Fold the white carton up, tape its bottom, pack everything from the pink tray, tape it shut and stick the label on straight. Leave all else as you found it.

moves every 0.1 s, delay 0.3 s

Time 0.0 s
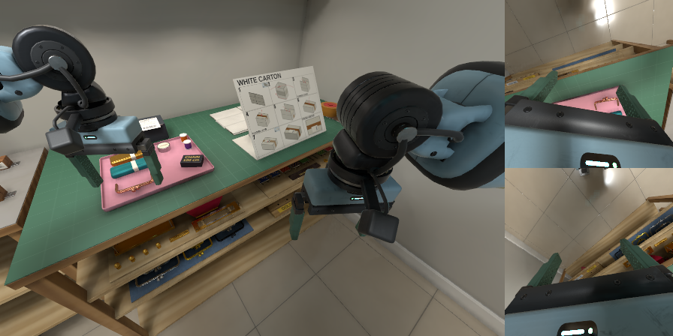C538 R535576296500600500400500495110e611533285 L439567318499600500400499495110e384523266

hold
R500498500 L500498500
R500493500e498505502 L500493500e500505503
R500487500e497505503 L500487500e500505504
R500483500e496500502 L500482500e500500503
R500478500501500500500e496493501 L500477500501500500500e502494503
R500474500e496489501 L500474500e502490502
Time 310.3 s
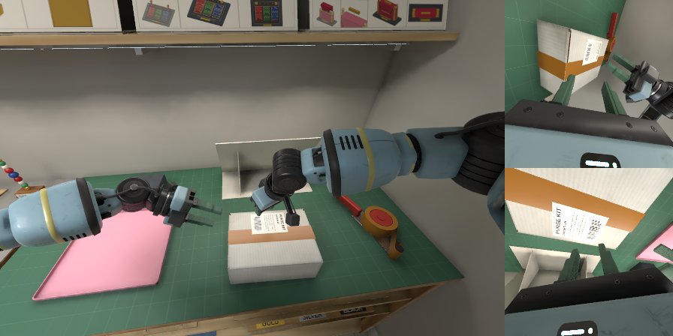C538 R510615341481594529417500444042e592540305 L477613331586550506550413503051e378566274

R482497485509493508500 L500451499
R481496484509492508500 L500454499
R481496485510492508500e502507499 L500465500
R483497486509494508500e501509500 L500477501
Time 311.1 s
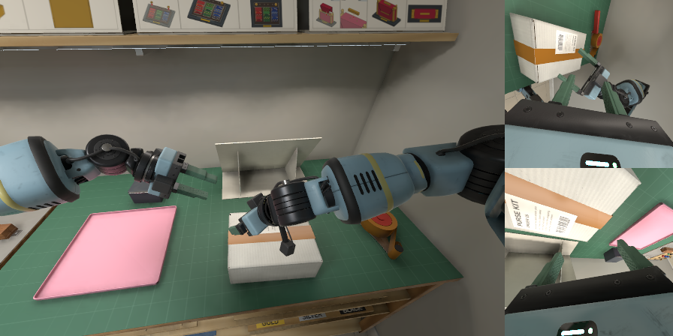C538 R497613330457579544428500430100e594544304 L477584331586550506550413503051e376552273

hold
hold
hold
hold
R500501501
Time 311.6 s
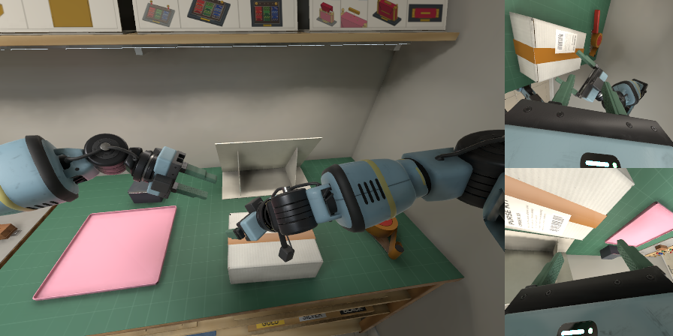C538 R496612329454576545429500429100e594547304 L477584331586550506550413503051e376552273

hold
R500501500
hold
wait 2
L501499502
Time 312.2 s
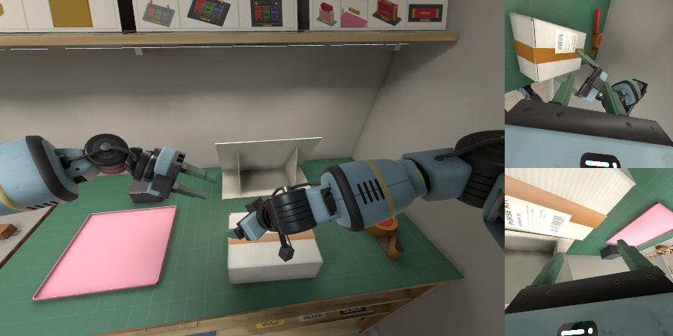C538 R496612329454576545429500429100e594547304 L477584331586550506550413503051e376552273

L502496504499498498500
L504493507498495496500
L505490511496493495500
L507486516495491493500
L508483520494489490500e504497505
L509480524492487488500
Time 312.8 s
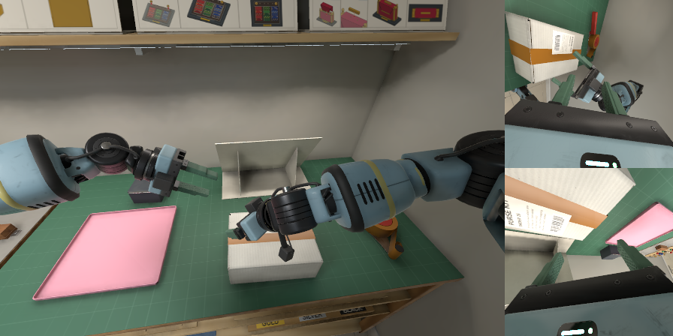C538 R496612329454576545429500429100e594547304 L478583333588547508547412507051e376552273

L508476528491484487500
L506473532490483485500
L504472535488482483500
L500472538487480481500
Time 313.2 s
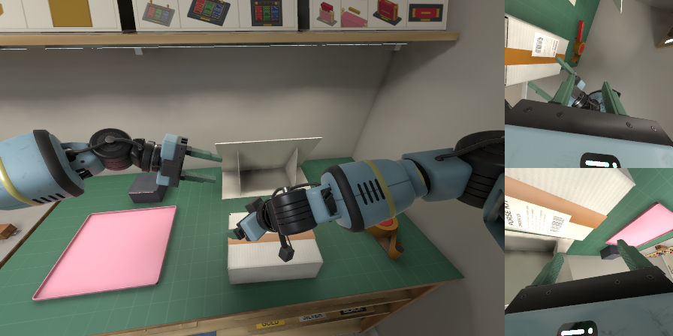C538 R496612329454576545429500429100e594547304 L481575341591536519532408522051e378551275

L497470541486478479500
L493471544484477477500
L488472545483477476500
L482475545482476474500
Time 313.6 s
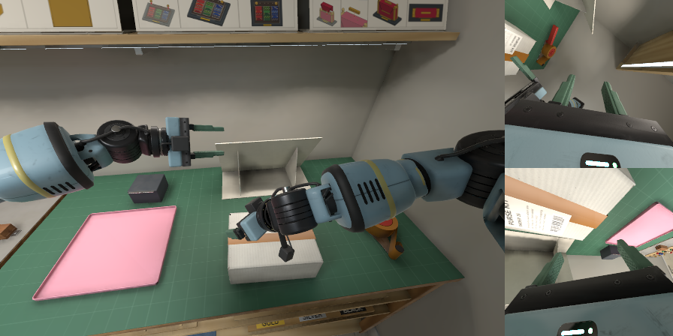C538 R496612329454576545429500429100e594547304 L483564354591521537504409541051e381551278

L477478545482475473500
L473483543482474472500
L470488540481474470500
L465495537481473469500
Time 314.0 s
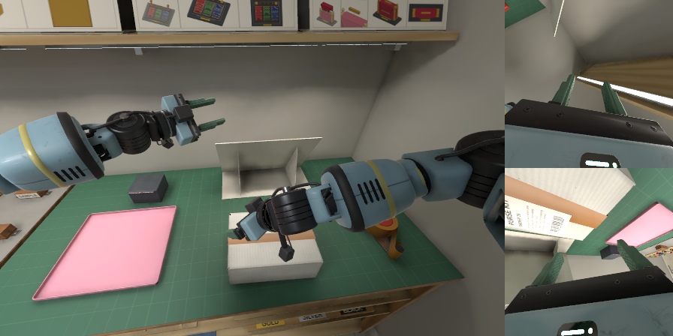C538 R496612329454576545429500429100e594547304 L478550376574501567451433555051e385549282

L462500533482473469500e514496509
L461506527482472469500e514494509
L459510521483471469500e514494509
L459519515483470469500e515496509
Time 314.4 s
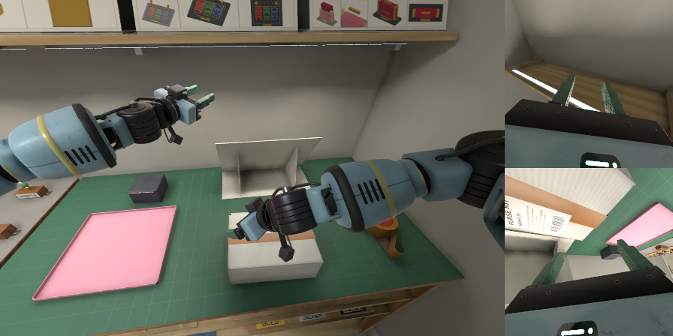C538 R496612329454576545429500429100e594547304 L464545394541498591411479540051e391548287

L460519509484470469500e515495508
L462523502485469469500e516495508
L464527495487468471500e516496508
L469526489488467473500e516496508
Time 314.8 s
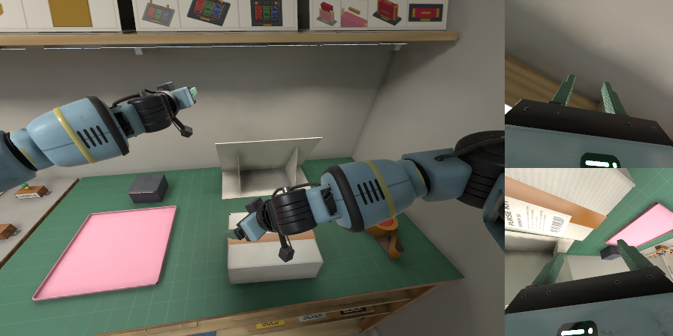C538 R496612329454577545429500429100e594547304 L449548404506510599403525503051e397545291

L472526485489467475500e516496508
L475525481490468477500e515497507
L478520478491469480500e515495505
L482520475491469483500e515496505
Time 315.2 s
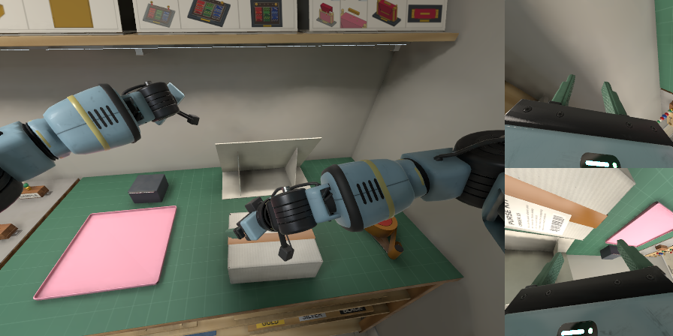C538 R496612329454576545429500429100e594547304 L431560403466539586441562448051e404544294

L485518475492471485500e514497505
L488514476493473488500e512498504
L489508477494475490500e511496503
L492510478494478492500e510499503
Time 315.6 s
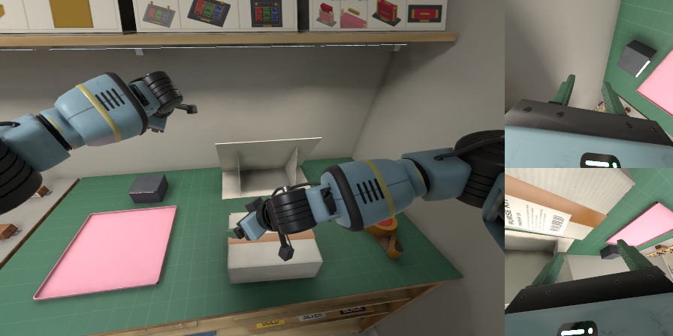C538 R496612329454576546429500429100e594547304 L421570394447563557494564423051e410542297

L494505482495482495500e509498502
L496504485496486496500e507499502
L497504489497489497500e505499501
L498501493498493498500
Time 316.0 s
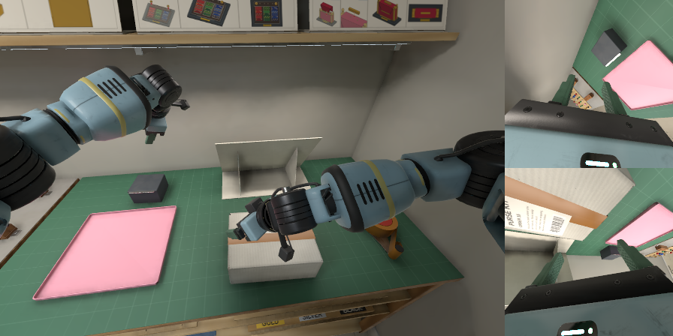C538 R496612329454576545429500429100e594547304 L416575383442576529533555423051e414541298

L499501496
L500500499500499500500
L500500500
hold
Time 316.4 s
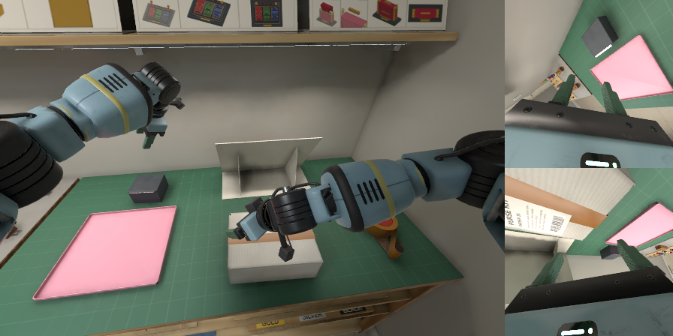C538 R496612329454576545429500429100e594547304 L414576378442580516549549428051e417541299

hold
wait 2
L500500499
hold
hold
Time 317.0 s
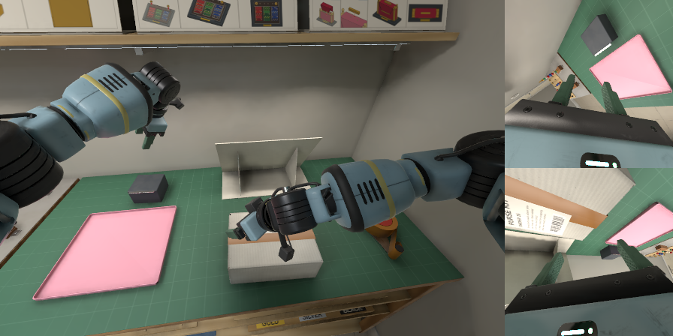C538 R496612329454576545429500429100e594547304 L414576378442580515549549428051e417541299

hold
B500498494
B501494482
B503489467
L503499501 B504485454
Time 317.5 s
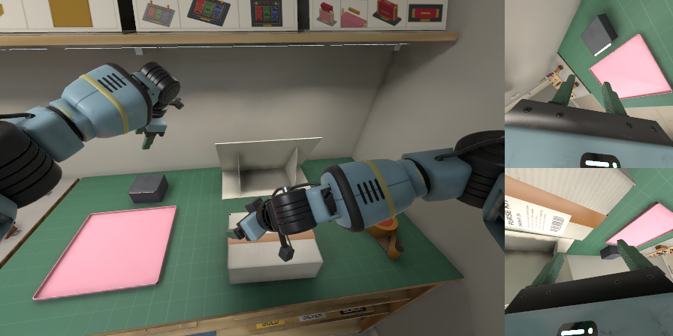C538 R496612329454576545429500429100e594547304 L414576377442580515549549428051e416541298

B504482443
B504479435
B504477430
B504477429
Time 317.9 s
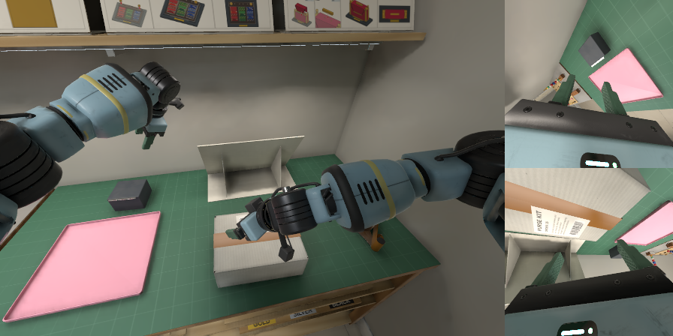C538 R496612329454576546429500429100e595547304 L414576377442580515549549428051e417541299

B504478431
B504479436
B503482445
B502486456
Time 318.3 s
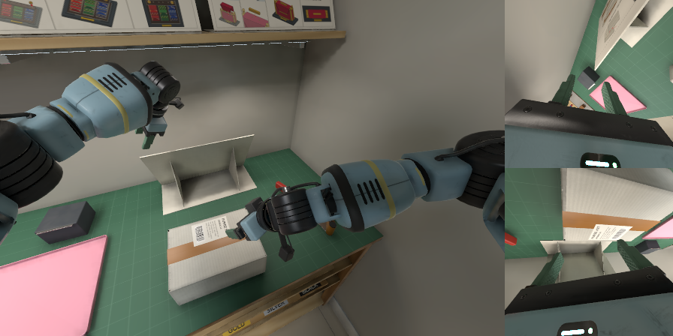C538 R496612329454576545429500429100e594547304 L414576377442580515549549428051e416541298

B502490469
B501495483
hold
hold
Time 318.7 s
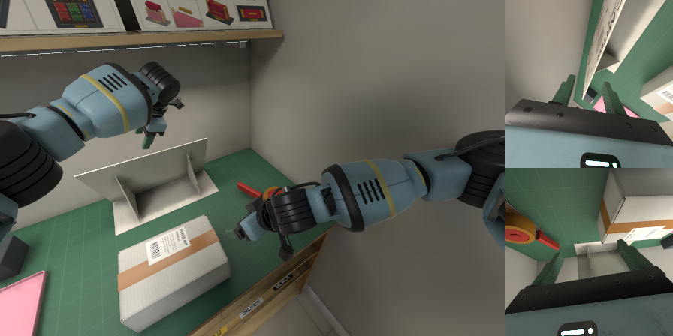C538 R495612329454576545429500429100e594547304 L414576377442580515549549428051e416541298

hold
hold
hold
hold
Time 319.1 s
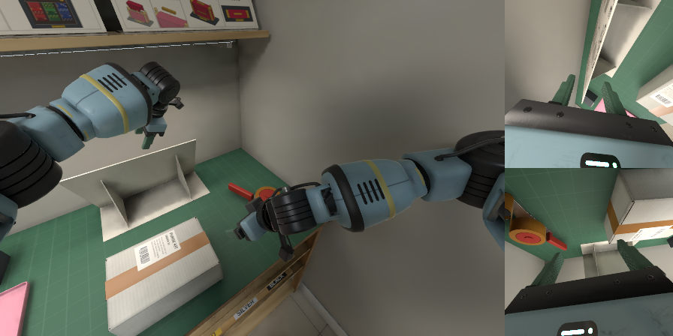C538 R496612329454576545429500429100e594547304 L414576377442580515549549428051e417541298

hold
hold
L496504499
L490510497500500500504
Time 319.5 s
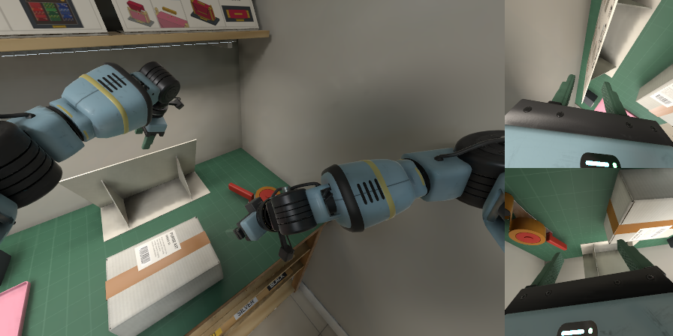C538 R495612329454576545429500429100e594547304 L414576377442580515549549428051e416541298

L481518494500499500500
L474524492500499500504
L470527491500499500500
L470528491
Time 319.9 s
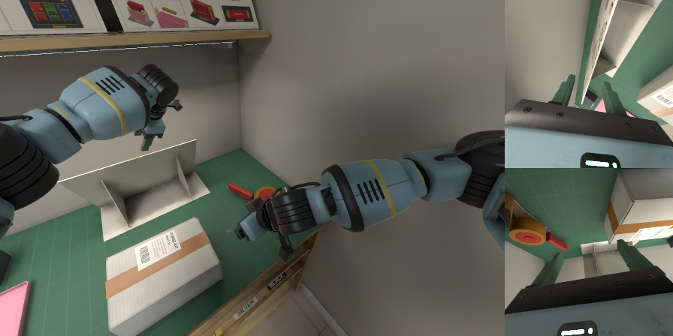C538 R495612329454576545429500429100e594547304 L412578377442580515549549428055e414542298

L473527494
L477525497500499500500
L482522500e494507497
L485519502
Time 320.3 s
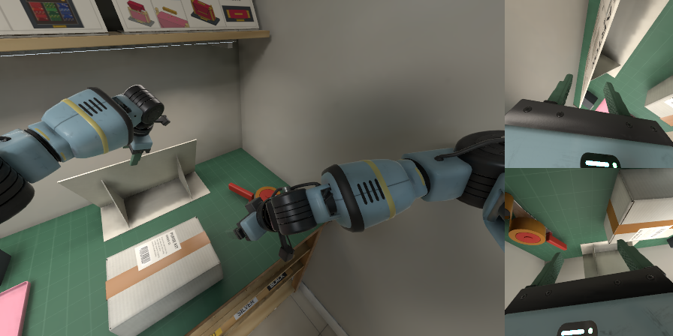C538 R496612329454576545429500429100e594547304 L400589373442580514550549429059e403548294

L490514502
L494510502
hold
L500501500
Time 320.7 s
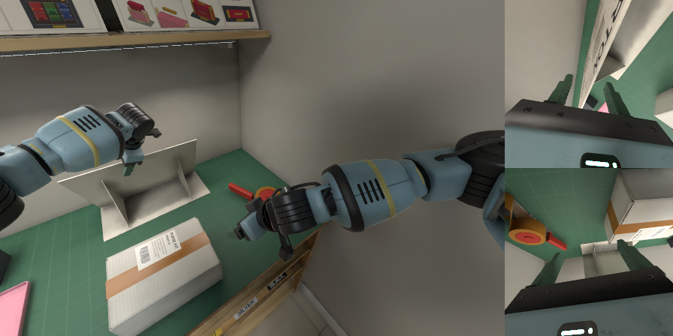C538 R496612329454576545429500429100e594547304 L391599373442580514551549429059e399552292

L500500500500500500460
L500500500500500500460
L500500500500500500460
L500500500500500500460
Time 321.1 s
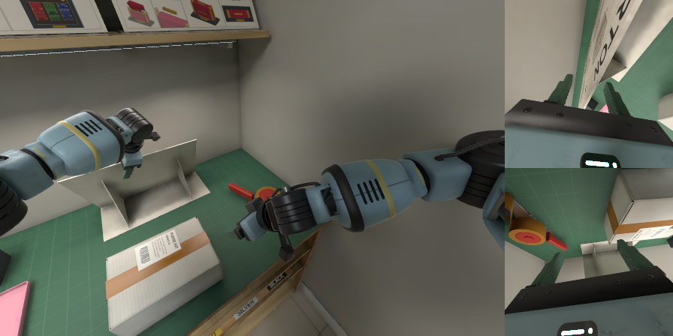C538 R496612329454576545429500429100e594547304 L390602373442580514551549429059e399554292

hold
hold
hold
hold
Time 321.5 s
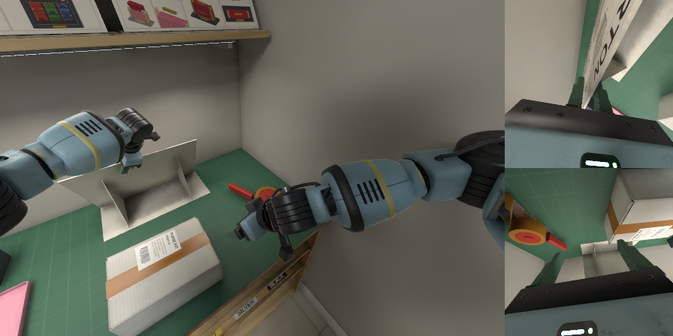C538 R496612329454576545429500429100e594547304 L390602373442580514551549429012e399554292

hold
L501493498
L503483495
L506466492
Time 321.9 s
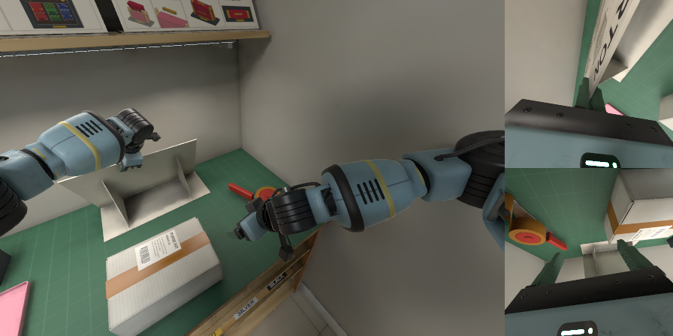C538 R496612329454576545429500429100e594547304 L390602373441579514550550429003e399554292

L509454489
L509448486501501500500e489474492
L506449484501503500500e486474489
L498458480501509500500e475481480
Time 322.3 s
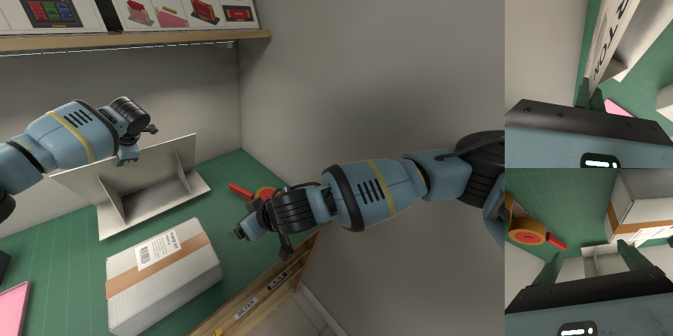C538 R496612329454576545429500429100e594547304 L392592370442580513551549429003e398550291

L490470476501515500500
L484483475501517500500
L482492477501518500500
L482496478501519500500
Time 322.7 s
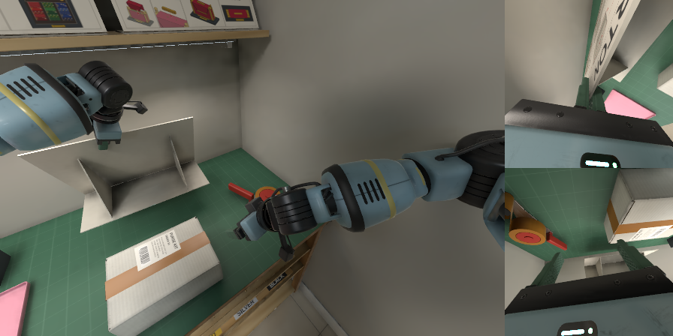C538 R495612329454576545429500429100e594547304 L393572362443580519543549424003e390540286

L483497478501518500500
L483497478500518500500
L484496478500518500500
L485496480501518500500
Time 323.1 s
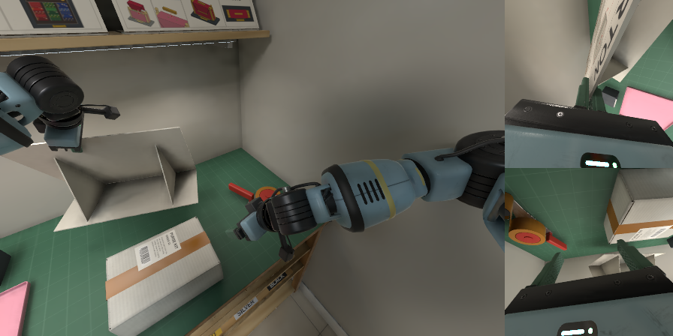C538 R496612329454576545429500429100e594547304 L385569352452580535519549415003e374540270

L486497481501518500500
L487498483501518500500
L489498484501518500500
L491498485500518500500
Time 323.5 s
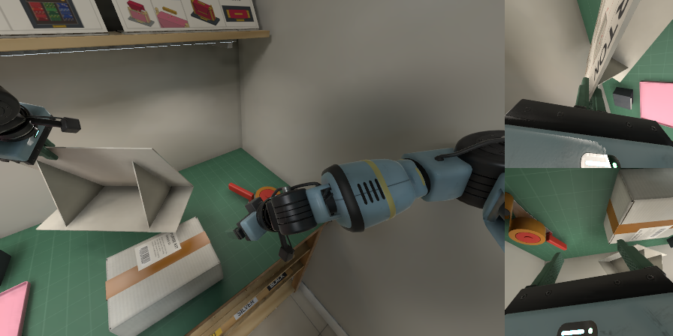C538 R496612329454576545429500429100e594547304 L378568343464580548494549413003e364543253

L492498486500518500500
L493498488501519500500
L494498489501519500500
L495500489501518500500
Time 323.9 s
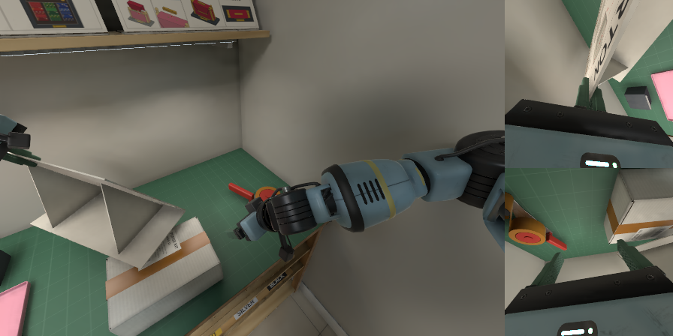C538 R496612329454576545429500429100e594547304 L374567336479581555469548418003e358546238

L496500490501518500500
L497499492500518500500
L497499492500518500500
L497500492501518499500
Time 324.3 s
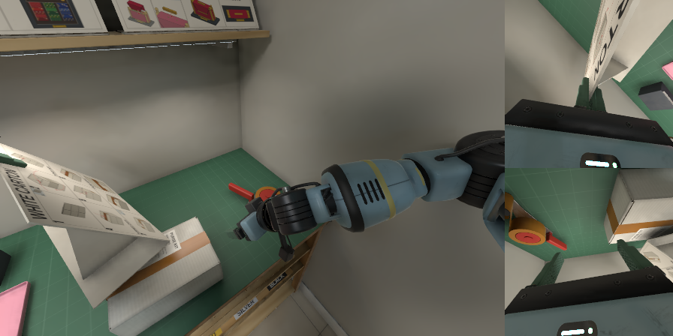C538 R496612329454576545429500429100e594547304 L372567331494580560449549429003e357547228

L498501492501518499500
L498501491500518500500
L497500491500518500500
L497499492501517500500
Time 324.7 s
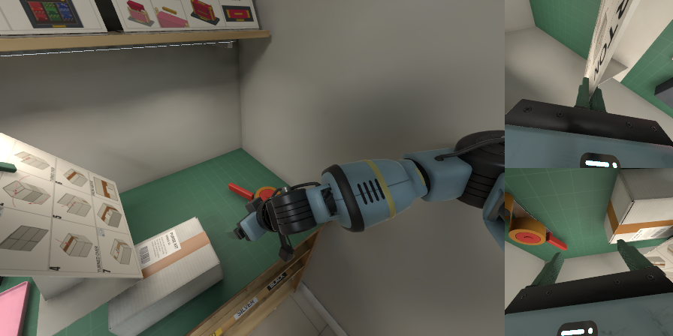C538 R496612329454576545429500429100e594547304 L370568327512580559431549447003e356548222

L498500492501516500500
L499500494500512500500
L499500496499507499500
L500499498500503499500
